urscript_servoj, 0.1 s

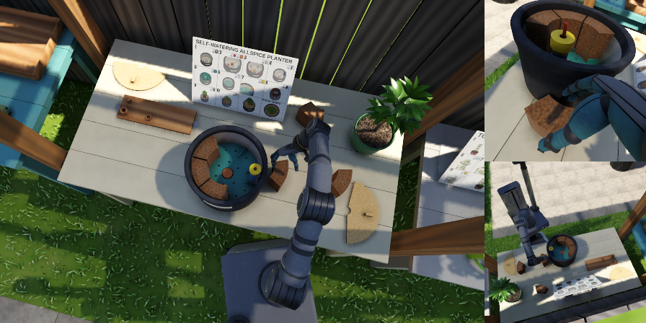R joints 27 50 8 74 20 78 -82, 461 -89 173, -50 0 -86, 41 88 -24, 73, tips 13 -3 105, 20 82 105, 5 82 105. Torso joints 577. Base. Camera 148 114 1395, 28 -4 -96, -14 -99 0
servoj([0.4718, 0.8790, 0.1331, 1.2847, 0.3558, 1.3695, -1.4375])
rq_move(25)
set_thumb([0.013, -0.003, 0.105])
set_index([0.020, 0.082, 0.105])
set_middle([0.005, 0.082, 0.105])
set_torso([0.577])
set_base([0.000, 0.000, 0.0000])

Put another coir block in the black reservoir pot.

servoj([0.4569, 0.8789, 0.1406, 1.3265, 0.3624, 1.3207, -1.4348])
set_base([0.000, 0.000, -0.0002])
